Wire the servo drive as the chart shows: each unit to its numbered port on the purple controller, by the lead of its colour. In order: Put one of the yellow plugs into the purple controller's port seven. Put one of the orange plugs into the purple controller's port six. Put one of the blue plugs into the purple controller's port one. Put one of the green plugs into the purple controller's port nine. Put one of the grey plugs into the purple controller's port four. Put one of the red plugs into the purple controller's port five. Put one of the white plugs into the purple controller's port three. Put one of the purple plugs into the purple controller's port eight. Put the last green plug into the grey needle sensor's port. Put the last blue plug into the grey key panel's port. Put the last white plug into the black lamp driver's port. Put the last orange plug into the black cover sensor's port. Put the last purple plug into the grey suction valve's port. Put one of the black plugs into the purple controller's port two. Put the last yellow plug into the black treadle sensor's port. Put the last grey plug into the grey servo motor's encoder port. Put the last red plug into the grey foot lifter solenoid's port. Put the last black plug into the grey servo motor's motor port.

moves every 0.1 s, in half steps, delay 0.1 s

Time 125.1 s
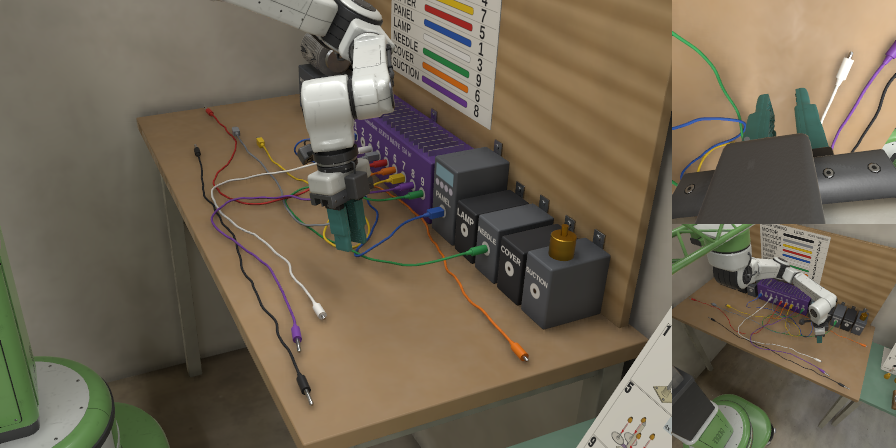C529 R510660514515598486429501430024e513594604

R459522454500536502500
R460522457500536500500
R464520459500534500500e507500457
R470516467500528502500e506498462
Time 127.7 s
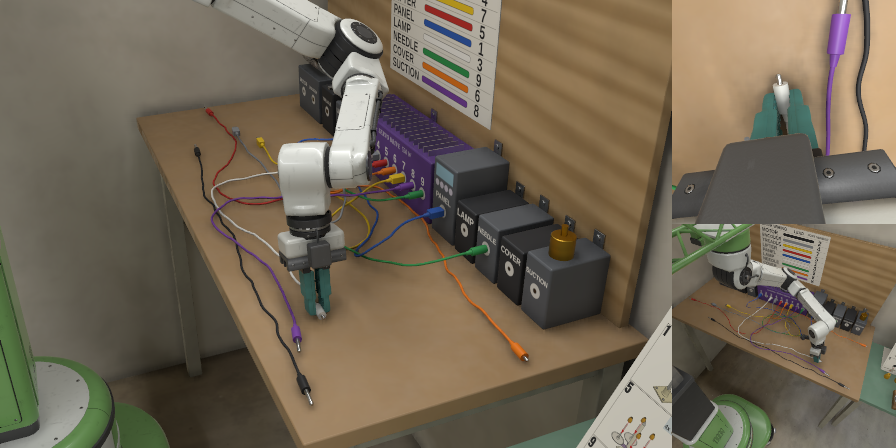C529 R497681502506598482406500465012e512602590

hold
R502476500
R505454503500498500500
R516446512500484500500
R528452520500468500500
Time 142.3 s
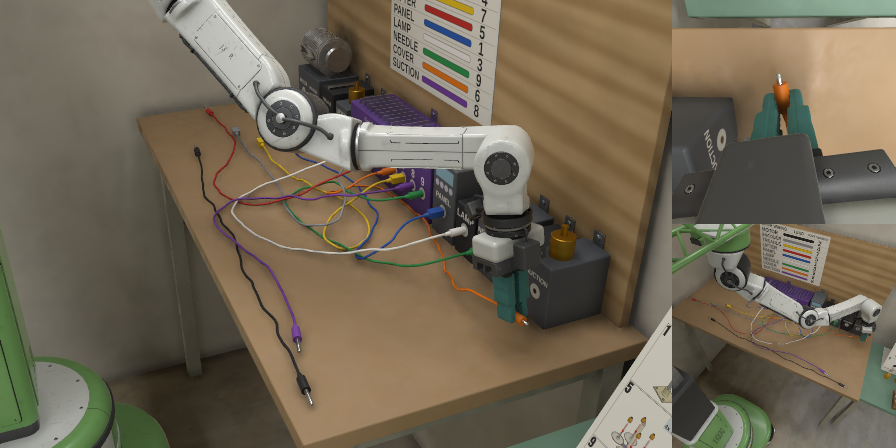C529 R568668478511598484418500443012e489612531

R489474522502460502500e473516490
R489474524500460502500e473516490
R486476528500460500500
R485476530500460500500
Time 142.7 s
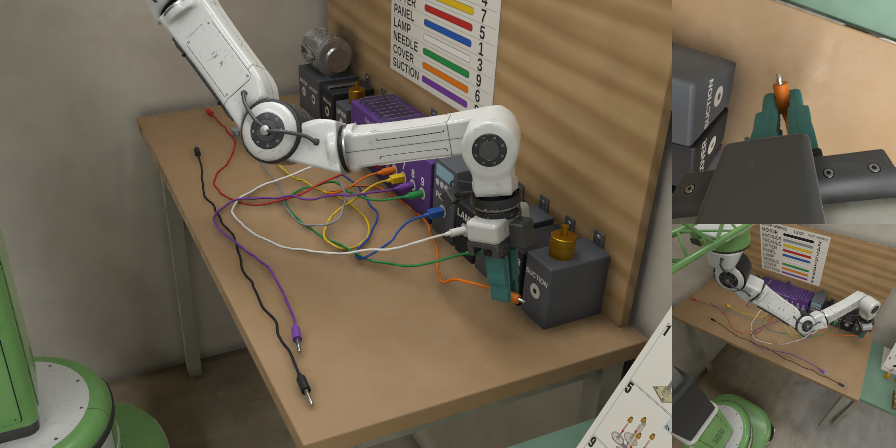C529 R566662483515598488438500422012e483616529

R485480533502462500500
R484484535502462500500
R481488539500460500500
R483494539500460500500
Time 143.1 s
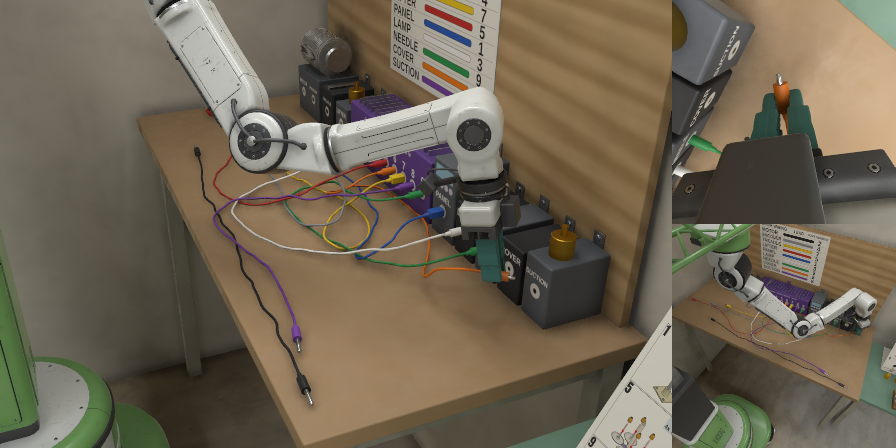C529 R562658490518598493462500407012e478620530

R487502540500460500500
R490510537500460502500
R495516534500460500500
R500520527502462500500
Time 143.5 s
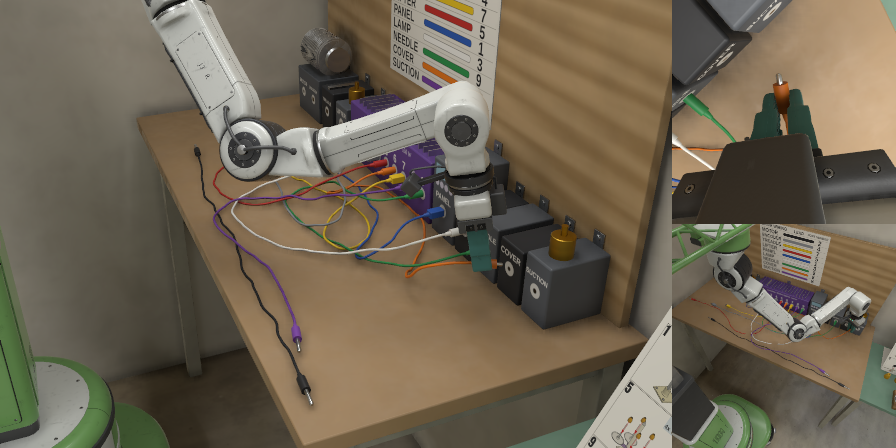C529 R560659498519598498491500400012e474624531

R501524523502462500500
R504528519500462500500e493498494
R506532520500460500500
R511532517500462500500
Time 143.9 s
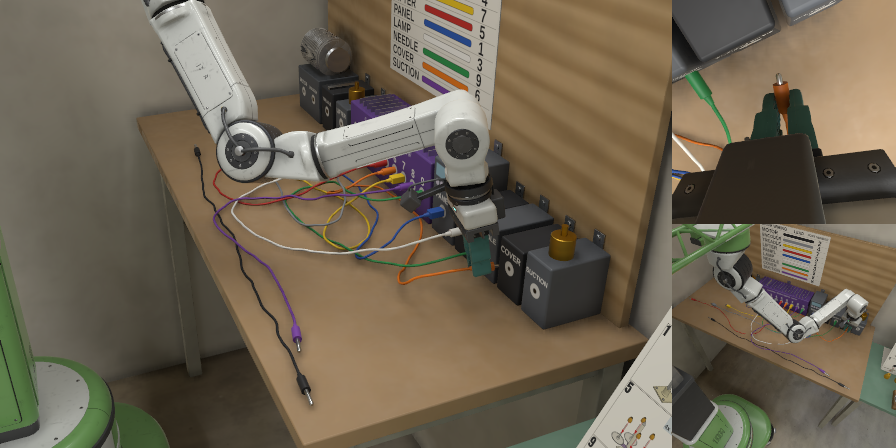C529 R560664503519598503516500401012e472625532

R519526518500472500500
R523514515500484498500
R516506510500492498500
hold
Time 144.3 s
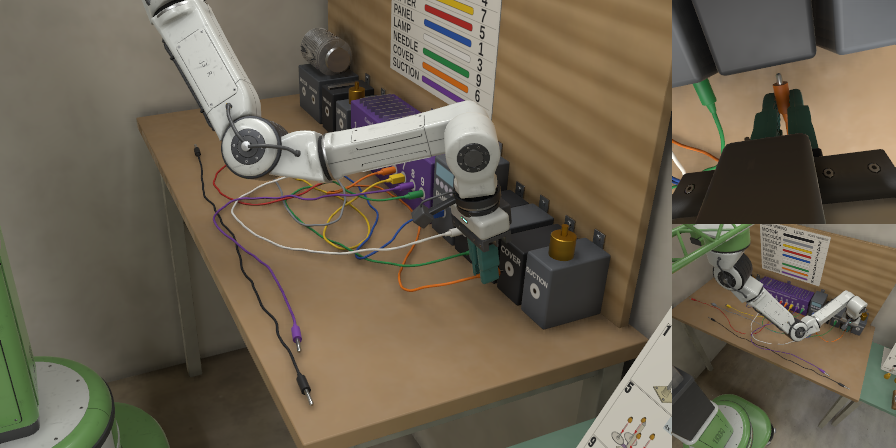C529 R564669506518598507536500407012e474624531

hold
hold
R505498503
R511498505
R513498505
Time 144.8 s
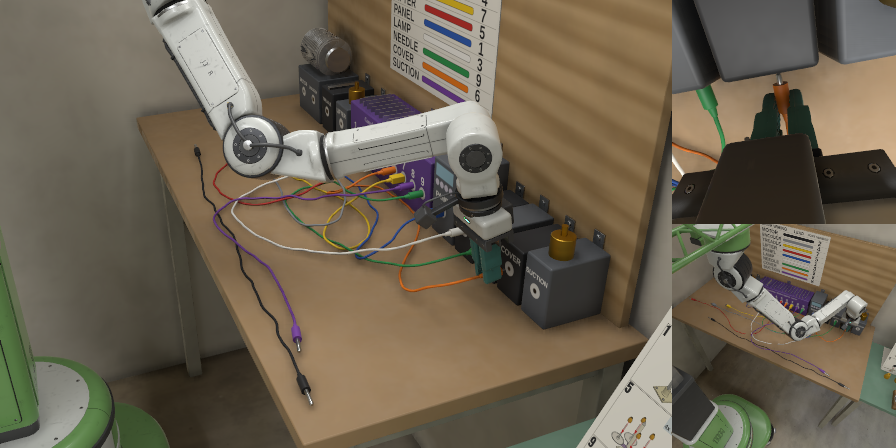C529 R565670507518598507537500407012e475623531

R513500505
R517498508
R523498507500500498500
R527498510501500494500
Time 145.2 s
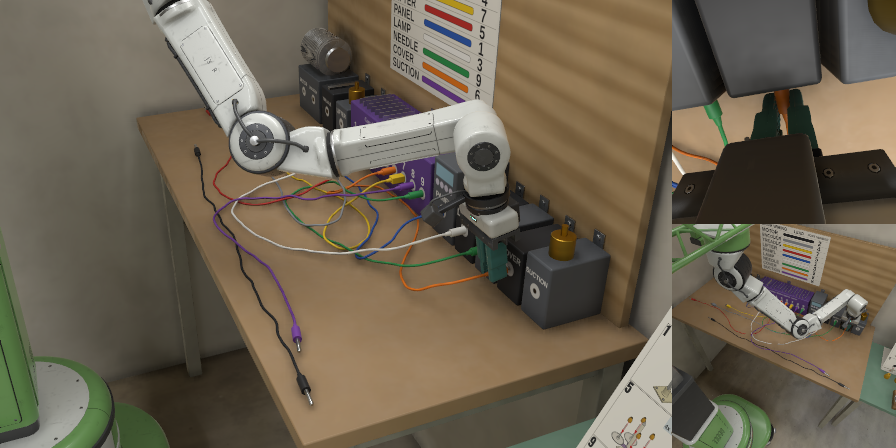C529 R568670508517598508537501407012e477622531

R530498511
hold
R523498507500500492500
hold
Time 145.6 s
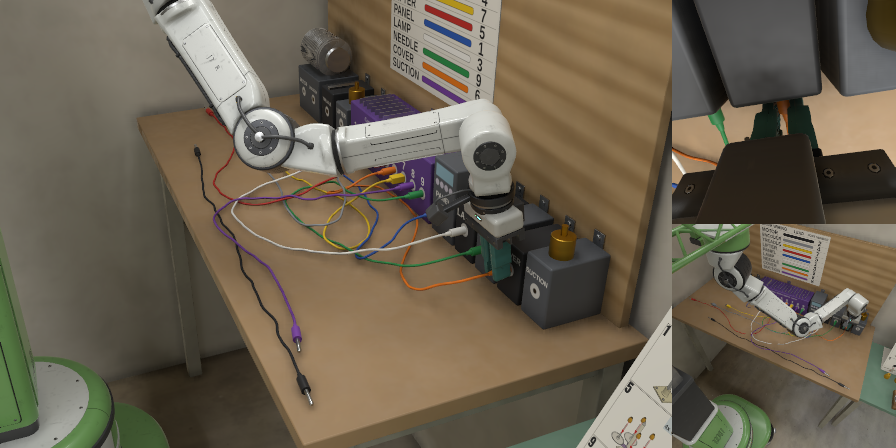C529 R569670509516598508537501407012e479620531

hold
R515498505
R508498502499500494500
R502498500498500498500
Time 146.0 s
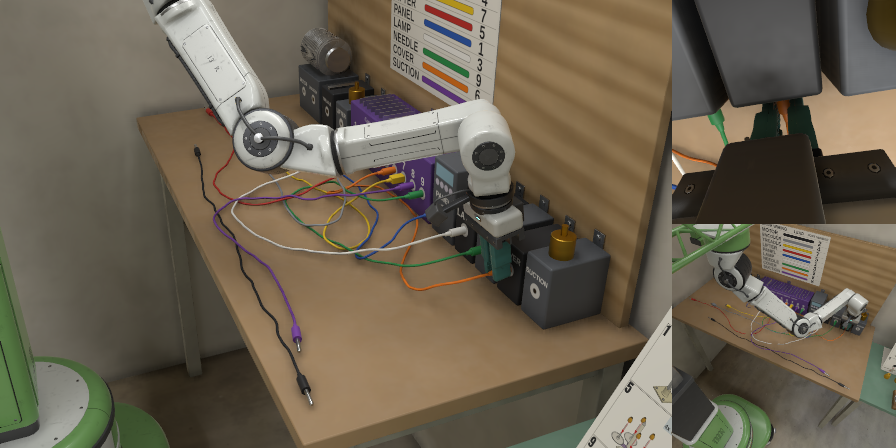C529 R569670509517598508537501407012e479621531

R496498499
R494500499
R496500499500500500500
R496498499
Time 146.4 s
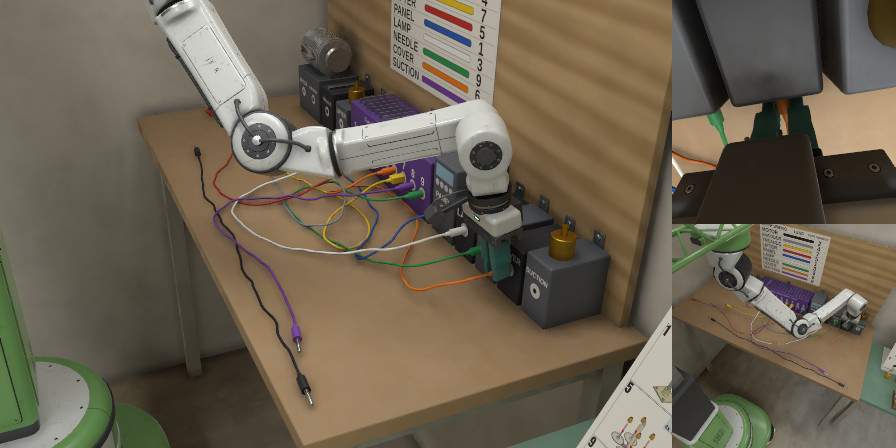C529 R569670509519598507537500407012e478622532

hold
hold
R494498499500500500511
hold
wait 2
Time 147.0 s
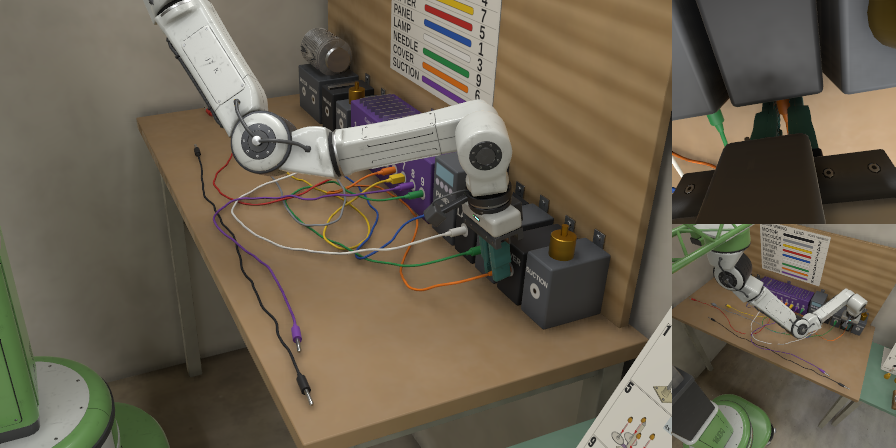C529 R569670509519598507537499407012e478622532

R498500500
hold
hold
hold
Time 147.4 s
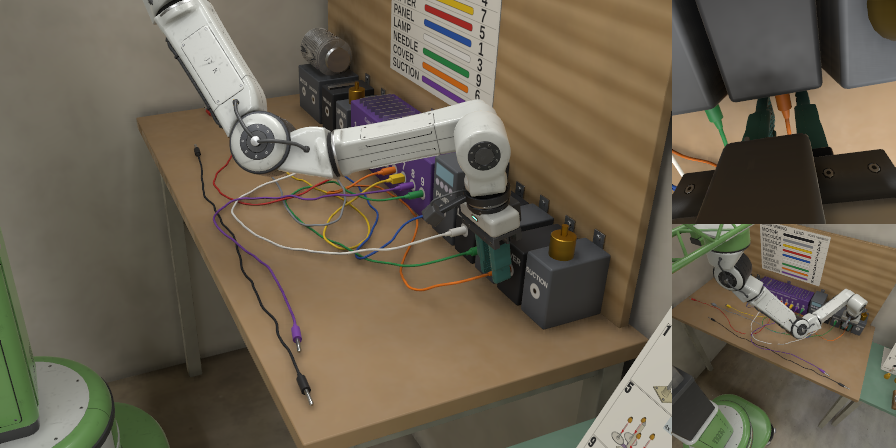C529 R568670508518598507537500407023e477622532

R493478496
R485458495500502500500
R472452490500514500500
R460458487502528502500e472514496
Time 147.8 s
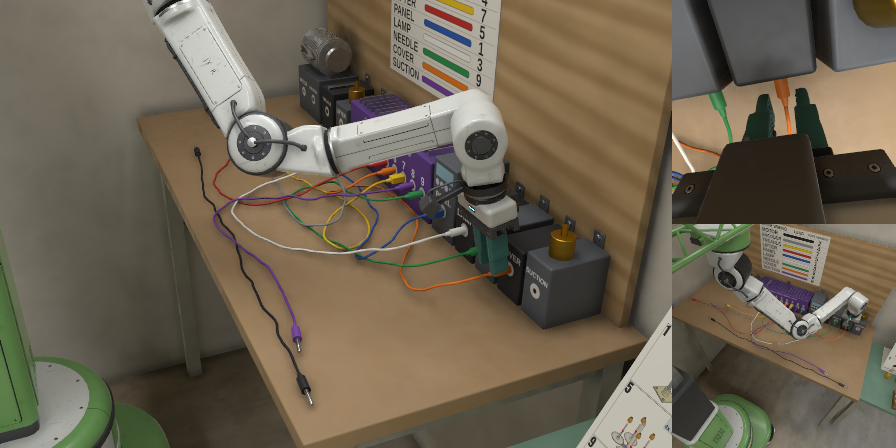C529 R566664508518598506536499407023e476622531

R447464482502534500500
R442472483500536500500
R444482484500536502500
R447490482500538502500
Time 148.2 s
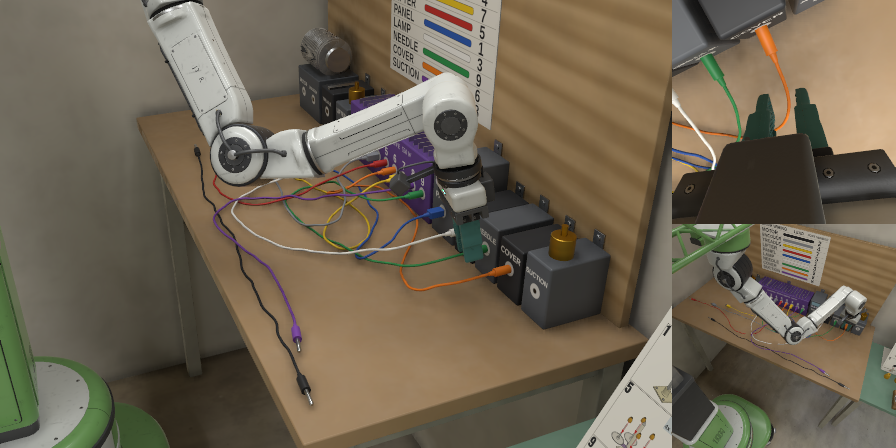C529 R555657504519598502512500401023e470627532

R447494482500538500500
R444496484500538500500
R442500483500538502500
R441502481500538502500
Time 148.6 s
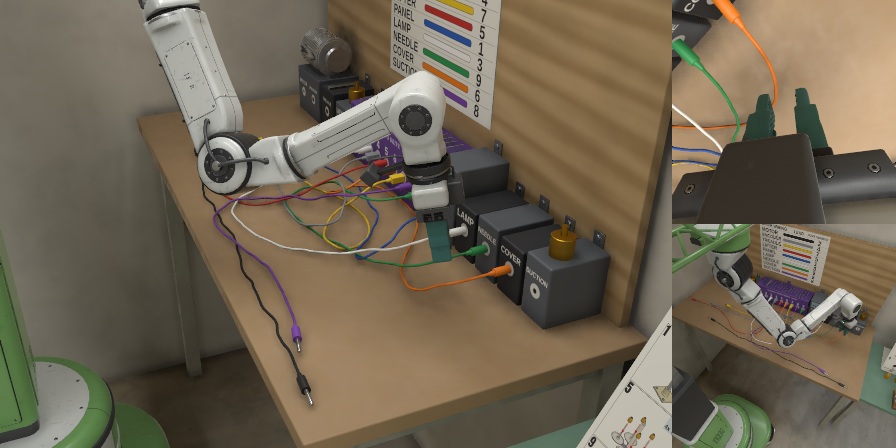C529 R544656501519598497484500401023e463632536

R439502481500538500500
R438502483502538500500
R438502483502538500500e469516518
R439504481500538500500
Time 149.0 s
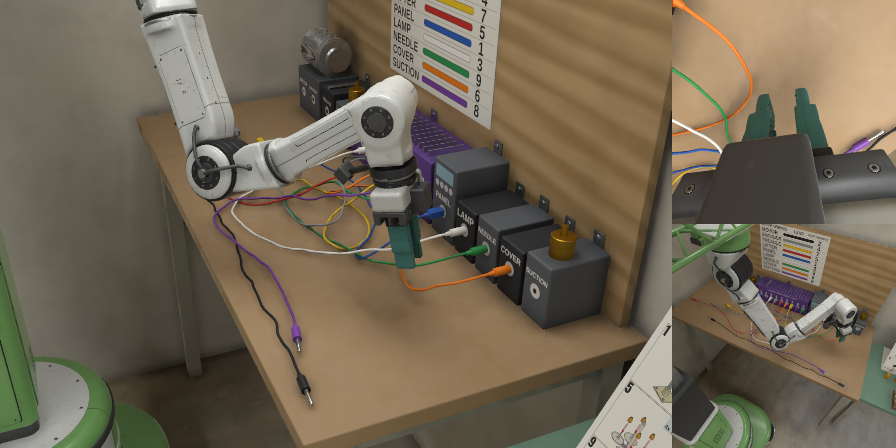C529 R531656497518598492457500410023e458637542

R439506481500536502500
R440508483500536502500
R440508483500538500500
R438510483500538500500
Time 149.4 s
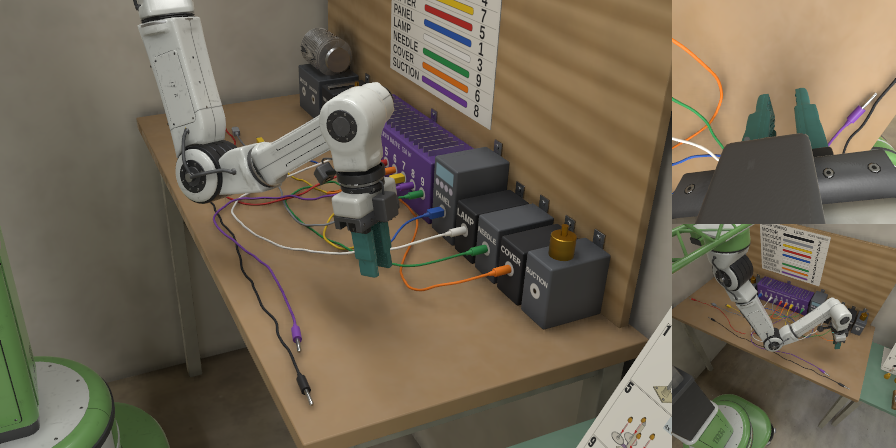C529 R518658493515598487435500424023e452640546

R438514483500538500500
R440514483500538502500
R440516483500538502500
R440518483500538500500
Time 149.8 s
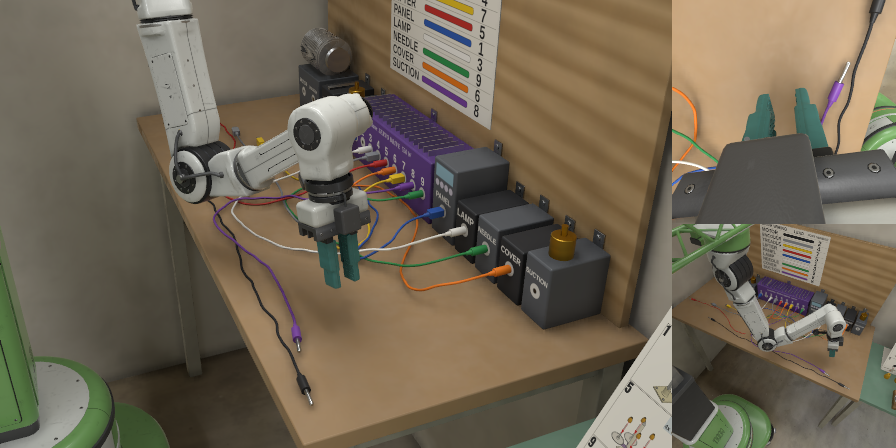C529 R505661489510598484416500445023e448642552

R442520483500538500500
R444522484500536500500
R448520487500534502500
R457516489500528500500
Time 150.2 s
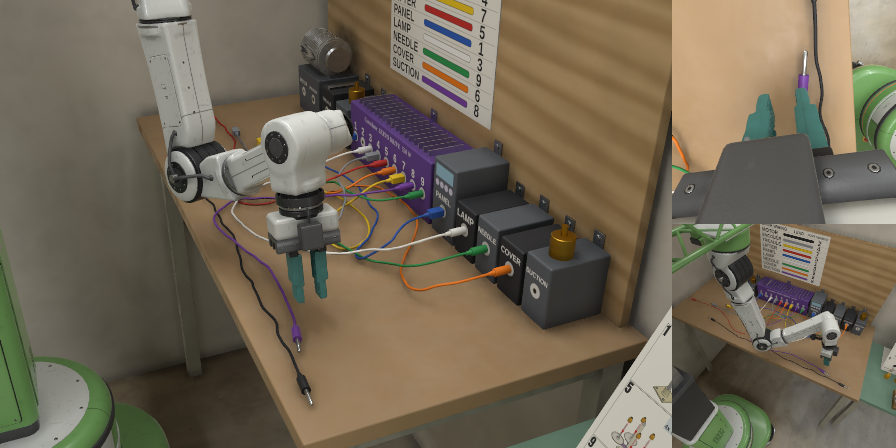C529 R493665486506598482405500470023e445644557

R475510493500516500500
R490504498
hold
hold
hold
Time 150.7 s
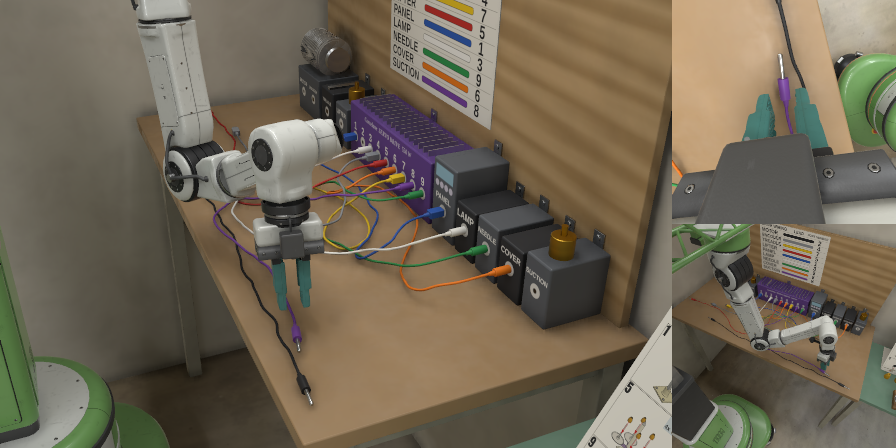C529 R489667485504598481402500480023e443645559

hold
hold
R502498500
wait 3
R501522506500506500500
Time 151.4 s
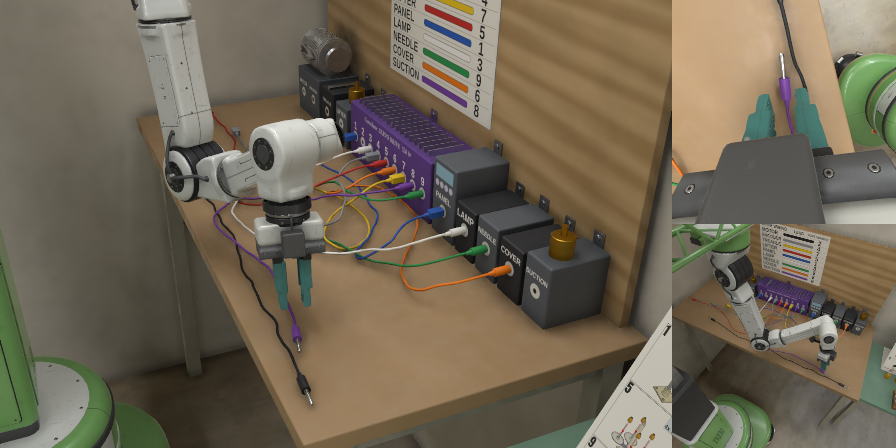C529 R489667485504598481402500479023e444645559

R501544513500510500500
R501552515500510500500
R500548510500508500500
R499544504
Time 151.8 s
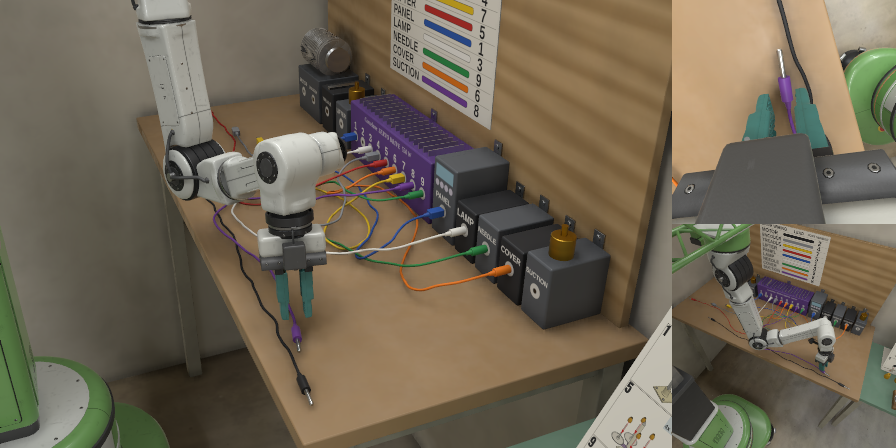C529 R489674487503598481401500485023e443646562

R500536502
R500520500
R500506500
hold
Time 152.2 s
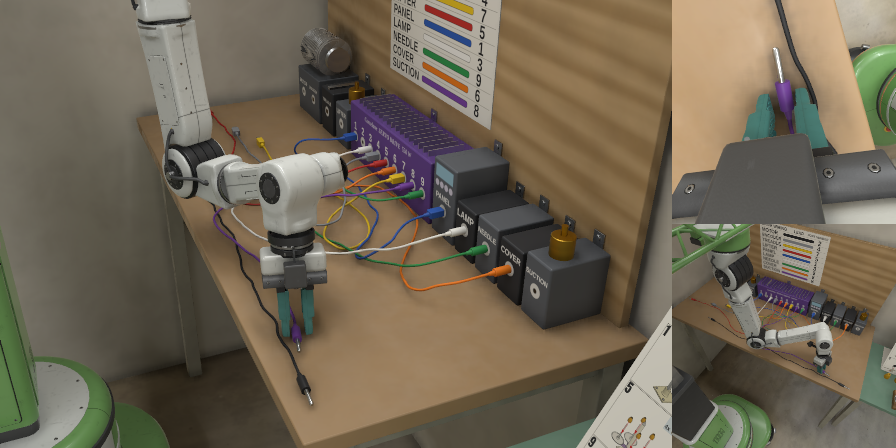C529 R489681487503598481401500487023e442646565

hold
R500500500500500500476
hold
hold
hold
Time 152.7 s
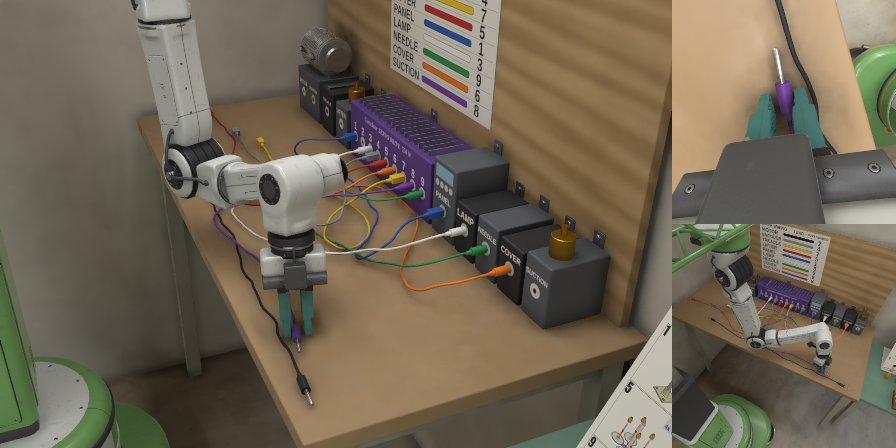C529 R489681487503598481401500487016e442646565

hold
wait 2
R496500499
hold
R496500499
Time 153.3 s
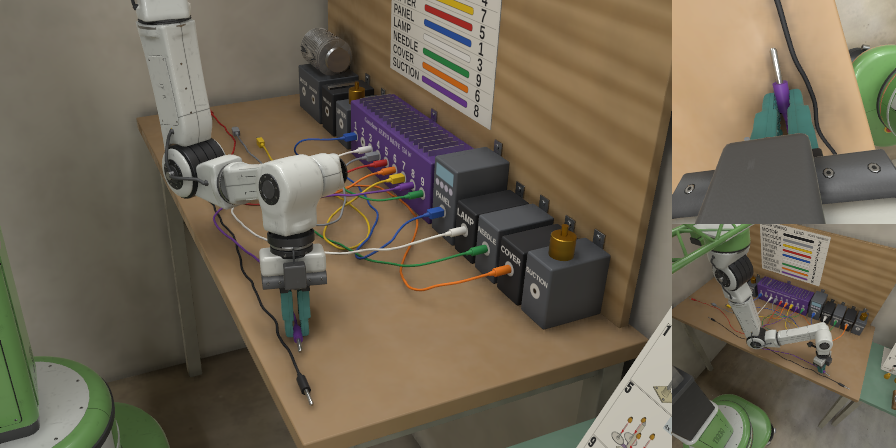C529 R489681487503598481401500486012e442646565

hold
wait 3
R502478500
R506456499500498500500
R521446498500486500500
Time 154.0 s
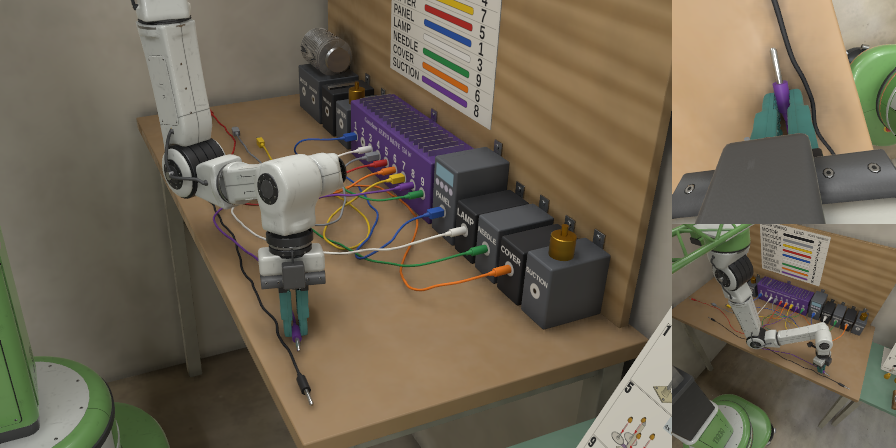C529 R489680487503598481401500487012e442646565

R533452497500472500500
R543456499500464500500e510492463
R547458498500462500500
R547462498500462500500
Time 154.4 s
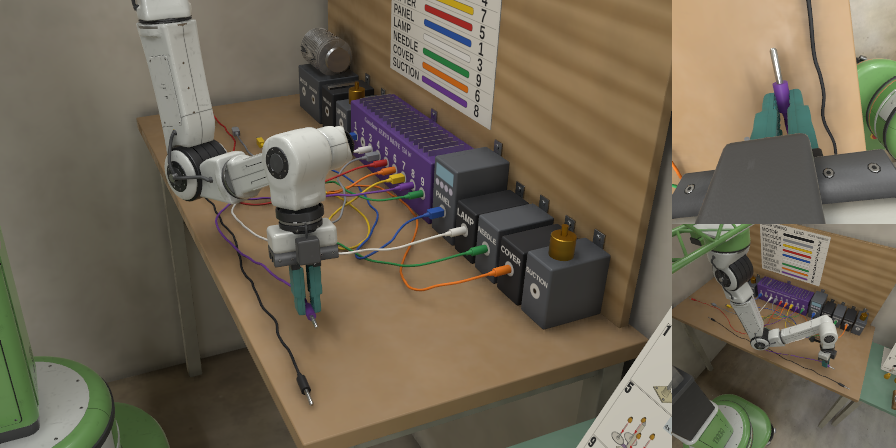C529 R495670487506598482405500470012e444645559

R551466499500462500500
R551470499500462500500
R554474497500462500500
R556478498500462498500
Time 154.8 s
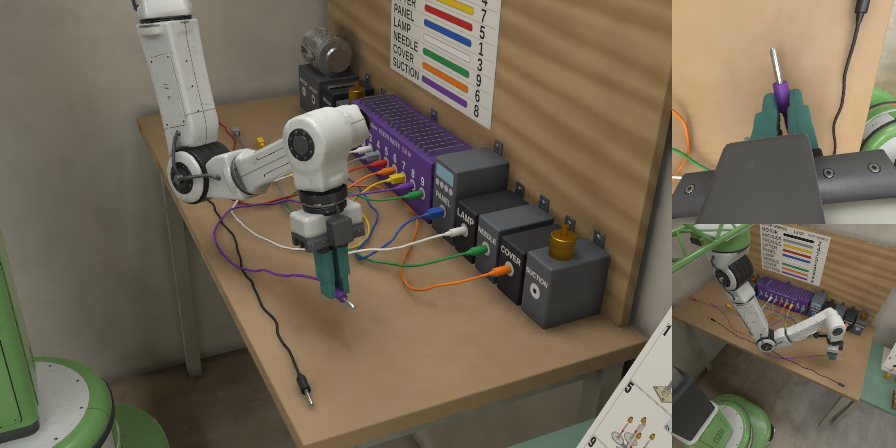C529 R506662487510598484416499445012e448642551

R558480498500462498500
R558484498500462500500
R560490499500462500500e519480461
R562494499500464500500
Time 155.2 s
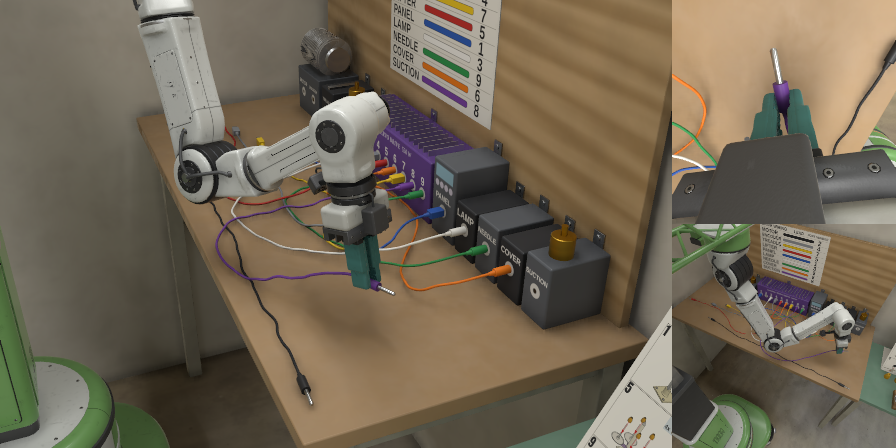C529 R517658486514598487435500424012e453639544

R560494497500464498500
R562496499500462498500
R562496499500462500500
R564496499500462500500
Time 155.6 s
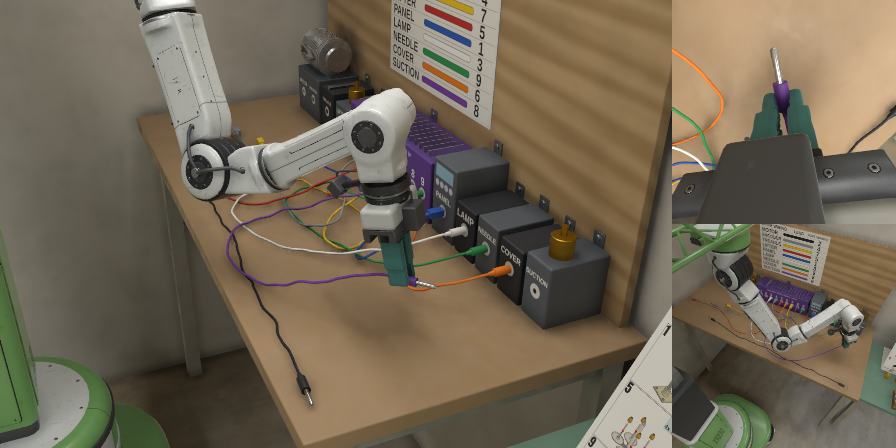C529 R530657486517598492458500409012e457634536

R562498499500464498500
R562500499500464498500
R560504499500462498500
R555510502500462500500
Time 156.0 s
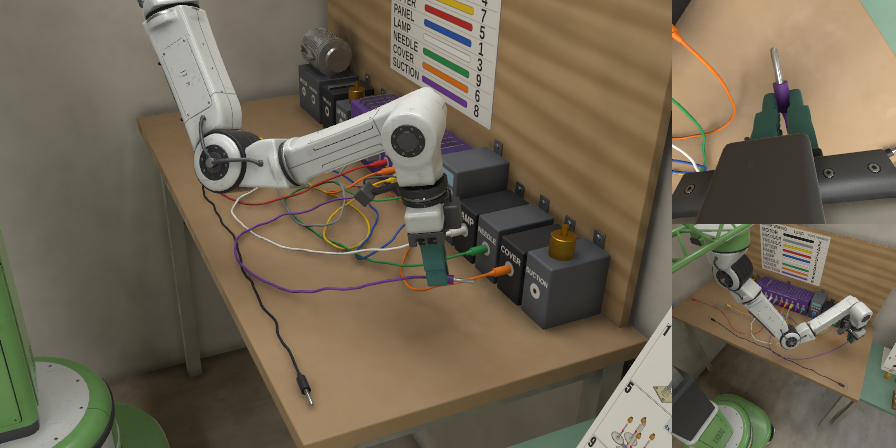C529 R542657485518598496480500402012e464628530

R553516503498462500500e525470477
R550524505498462498500
R546530504500464498500
R543538507500464500500
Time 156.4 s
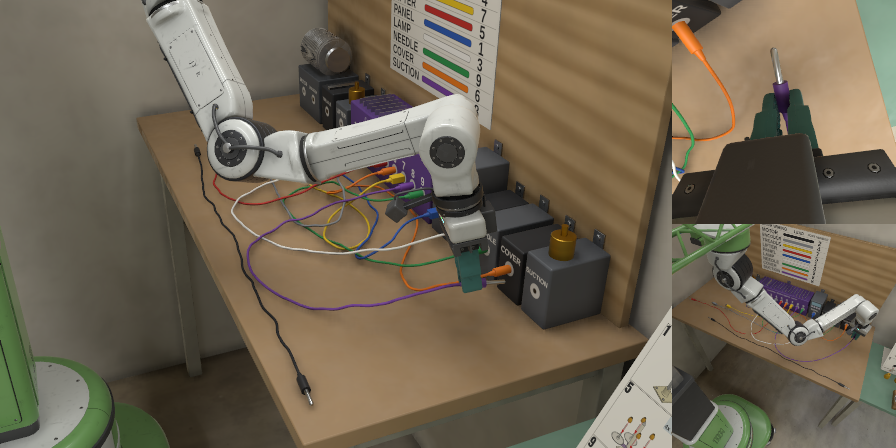C529 R555661486519598502512500401012e471621525

R541538507500464500500
R537528508500474500500
R533516509498486498500
R521506509
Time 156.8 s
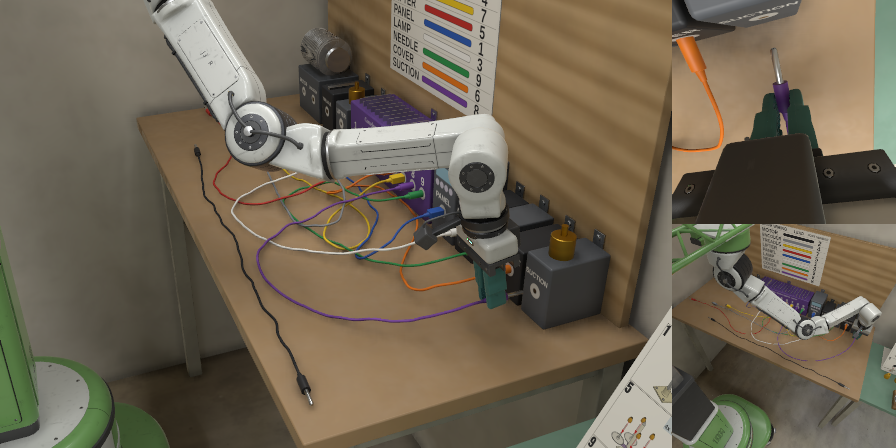C529 R564668487517598507535501406012e478615523

R507500504
hold
hold
hold
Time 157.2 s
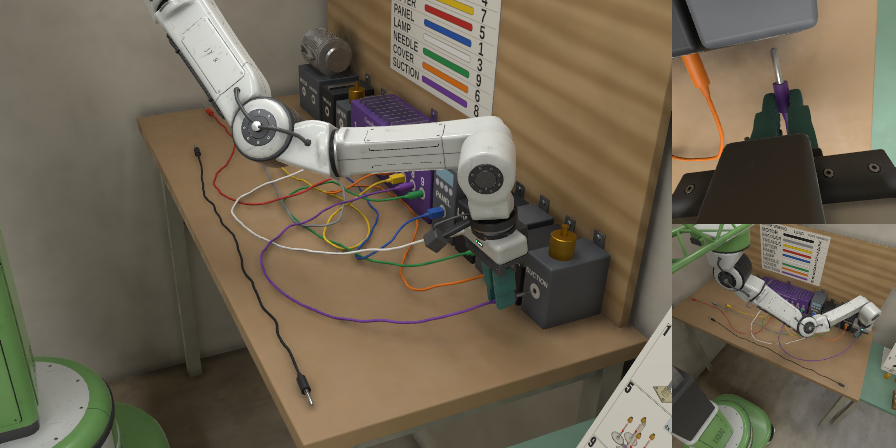C529 R566669488518598507537499407012e480614524

R506500501
R511500505
R515500505
R513500505
R515498507
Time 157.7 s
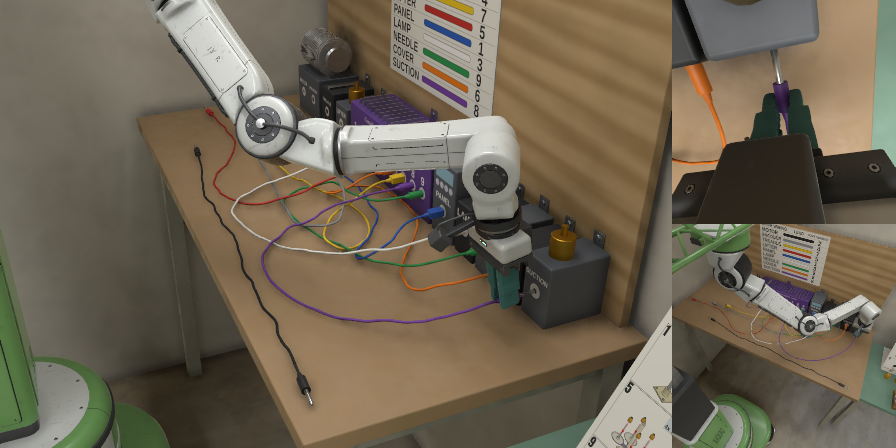C529 R568669489518598507537500407012e482613524

R523498509500500498500
R525498507
R523498507
R525498509501502496500
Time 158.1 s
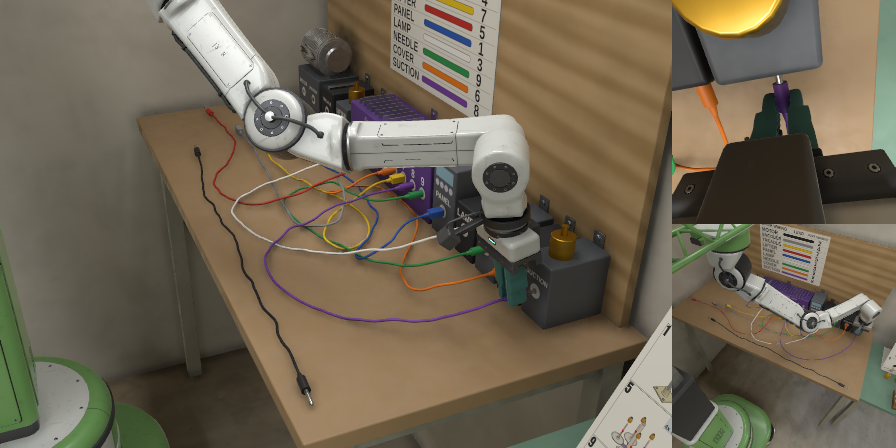C529 R572669491518598507537500407012e485611525

R527498510
R534496512501500494500
R536496512
R527496508
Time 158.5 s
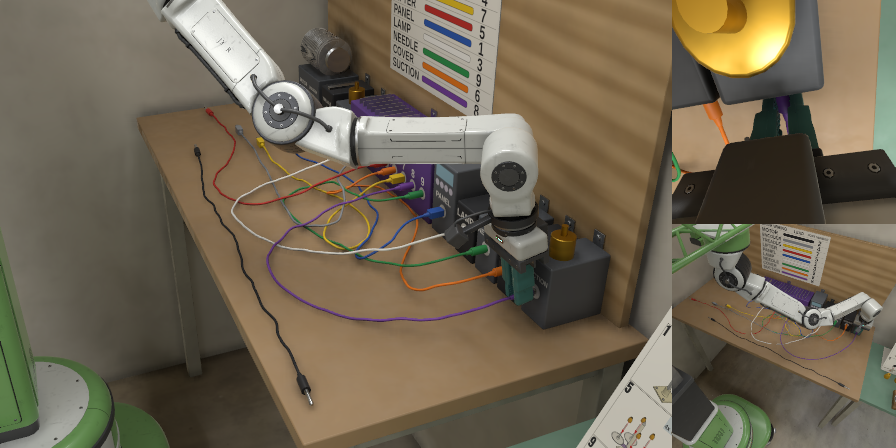C529 R575670492517598508537501407013e489608526

R521496507
hold
hold
R508498502499500494500
R497500497499500496500
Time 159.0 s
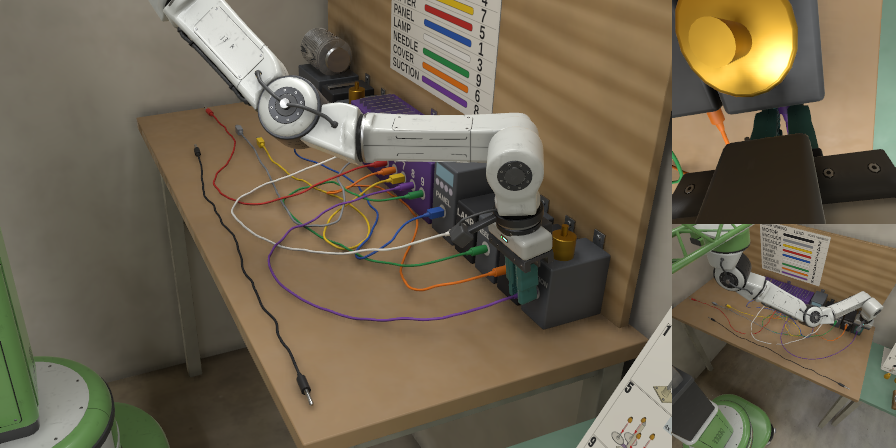C529 R575670492516598508537502407012e490607526

R495500497498500498500
hold
hold
R496500499500500500511
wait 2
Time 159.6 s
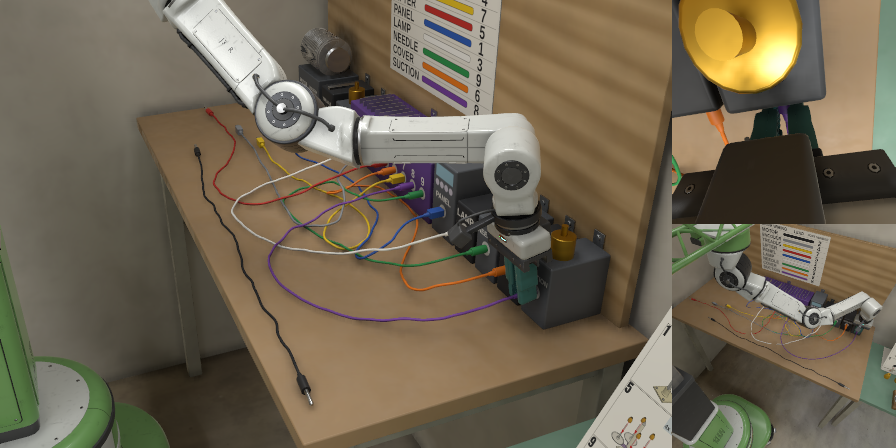C529 R575670492518598507537500407012e489609526

hold
hold
hold
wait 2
R493478496
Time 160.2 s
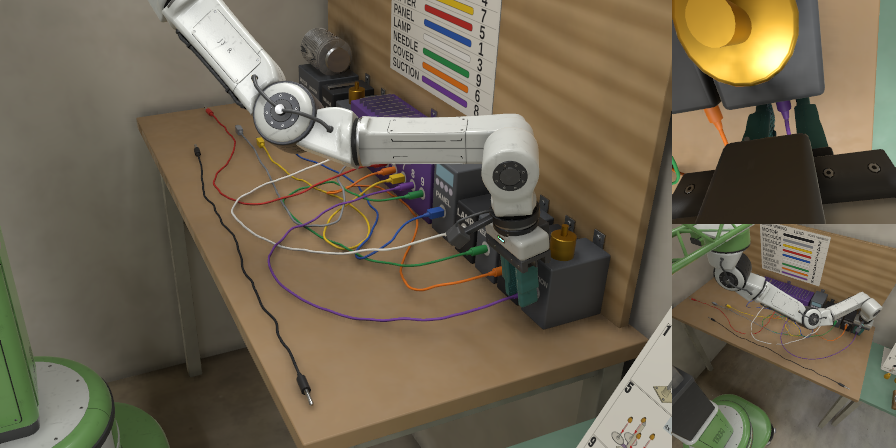C529 R575670492518598507537500407023e488609526

R483456492500502500500
R467446485500516500500e463516482
R453454480500528500500e454524484
R442464475500536500500
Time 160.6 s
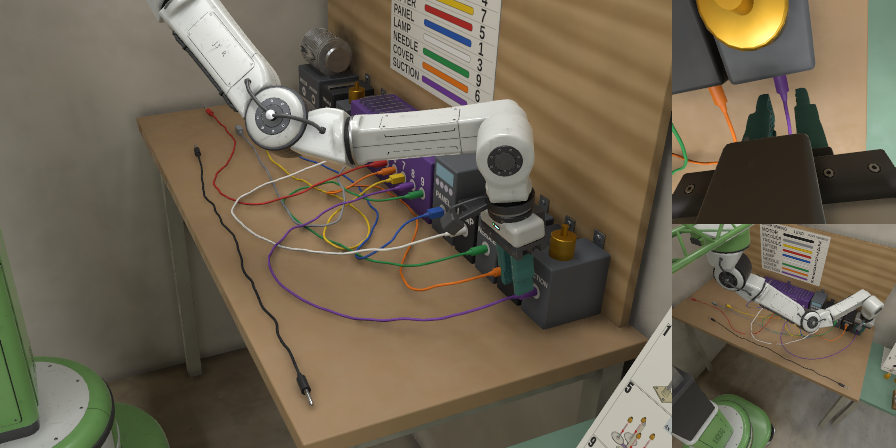C529 R571663490518598506533500406023e484611524

R438474472502538500500
R438484472502538500500
R438492472500538502500
R437496472500538502500
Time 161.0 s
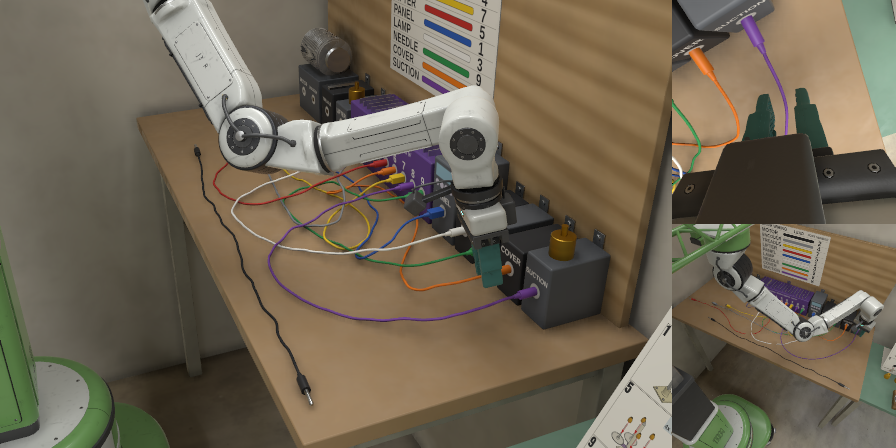C529 R559656485520598501507500400023e474617523

R435498470500540500500
R433500469500540500500
R431502471500538502500
R431502471500538502500e464522506
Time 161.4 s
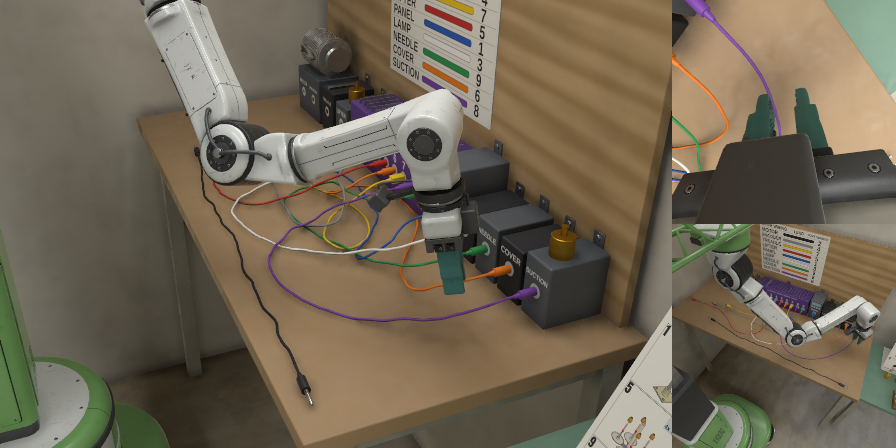C529 R545656479519598496478500402023e466624526

R431504471502540500500
R431504469500540500500
R431506471500538500500
R431508471500538502500
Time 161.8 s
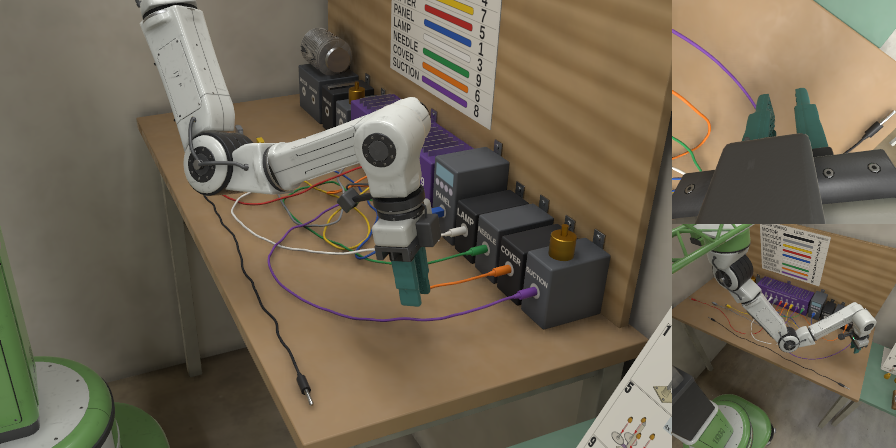C529 R531657472517598491452500413023e459629528

R433510469500540502500
R433512471500540500500
R433514471500538500500
R433518471500538500500
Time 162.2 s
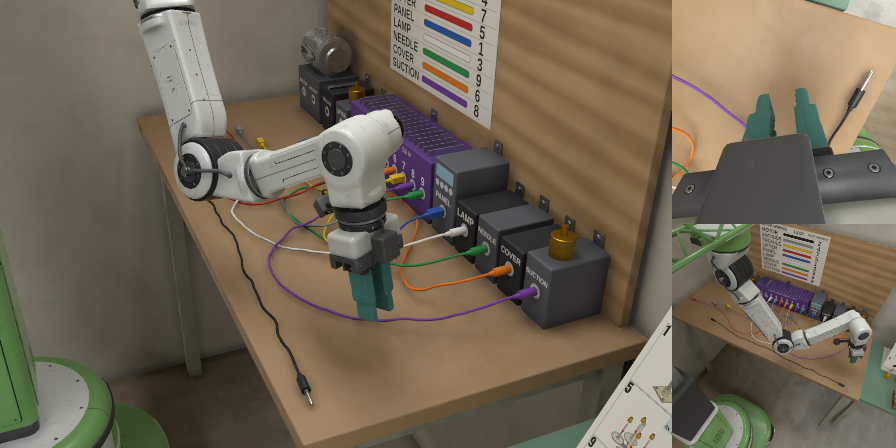C529 R516659466514598486429500430023e454632532

R433520471500540500500
R432522473500540500500e476510507
R436522474500538502500
R442522475500534502500
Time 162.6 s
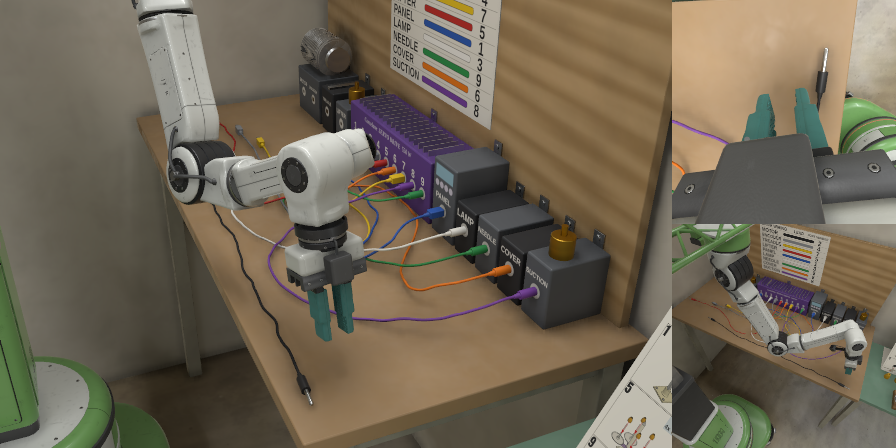C529 R502663460509598483412500453023e450635534

R455518482500526500500
R474510488500516500500
R491502496
hold
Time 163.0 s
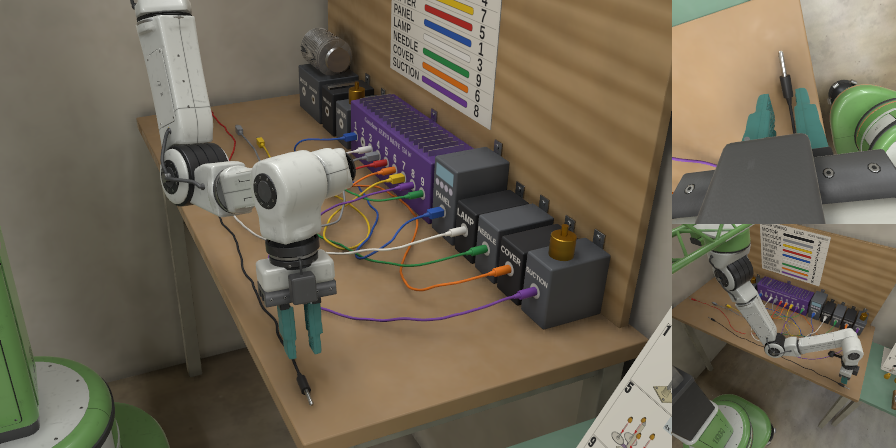C529 R493667456506598482404500471023e448636535

hold
R500500500
R500512502
R498534508500498500500
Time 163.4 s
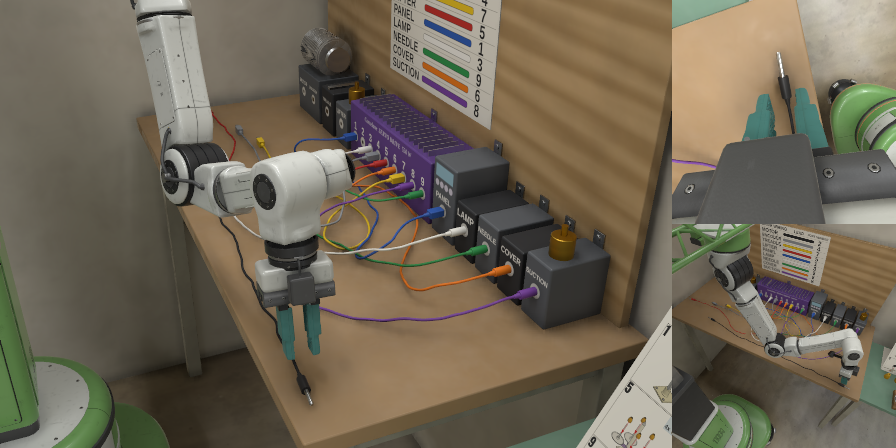C529 R493667456505598482404500471023e448636535

R498548510
R496550509
R497544503
R500542502
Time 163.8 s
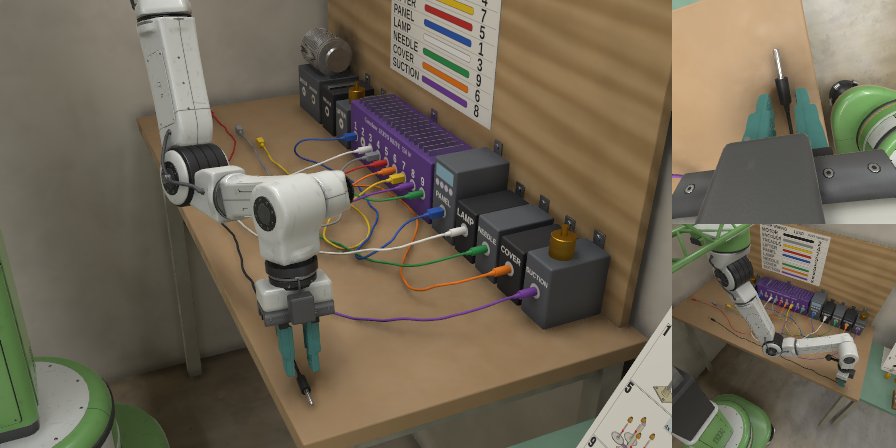C529 R492676458505598482404500470023e447638539

R500528500
R500512502
R500502500
hold
